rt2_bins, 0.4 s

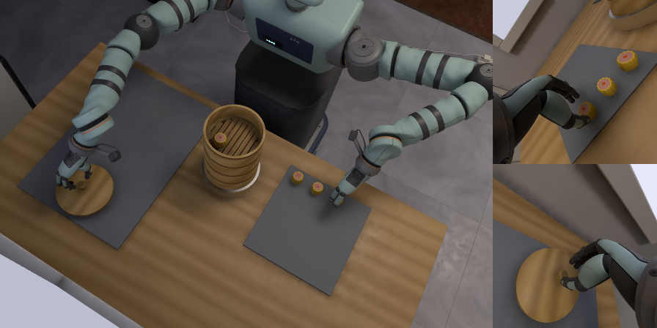R 800 -243 890, 0 1 -100, 93 -37 0, 28, tips 12 19 104, 18 60 106, 4 59 105. L 460 352 856, 0 0 -100, -99 17 0, 37, tips 12 -14 104, 18 -65 105, 3 -64 105. Base. Camera 1006 289 1916, -41 -17 -89, -50 86 7

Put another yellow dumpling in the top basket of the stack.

0 128 128 128 128 128 128 165 128 128 128 128 128 128 128 128 128 129 129 105 128 128 127 118 128 129 128 128 127 128 128 127 128 128 128 128
